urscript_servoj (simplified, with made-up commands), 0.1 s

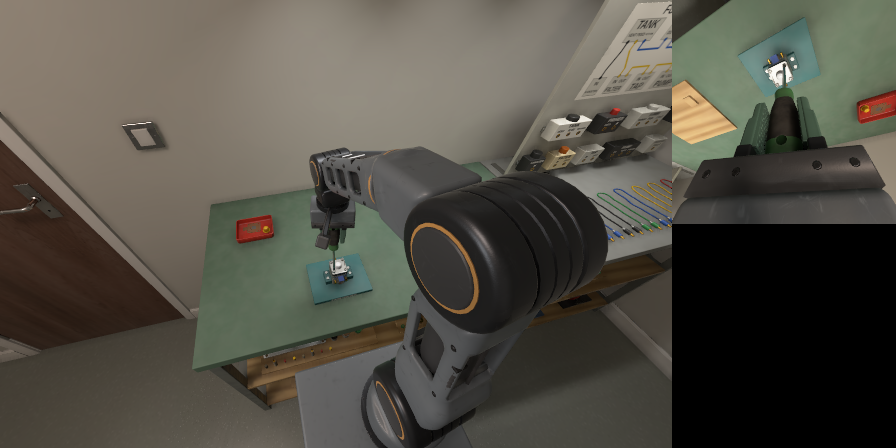R joints -8 1 118 0 61 -158, 408 47 243, -1 0 -100, 25 97 0, 31. Torso joints 567. Base. Head -15 47. Camera 17 146 714, 66 -18 -73, -26 -97 0
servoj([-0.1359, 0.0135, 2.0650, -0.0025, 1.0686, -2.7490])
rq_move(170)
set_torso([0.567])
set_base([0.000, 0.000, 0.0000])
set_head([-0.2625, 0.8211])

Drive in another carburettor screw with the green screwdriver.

servoj([-0.1369, 0.0199, 2.0712, -0.0034, 1.0560, -2.8521])
rq_move(190)
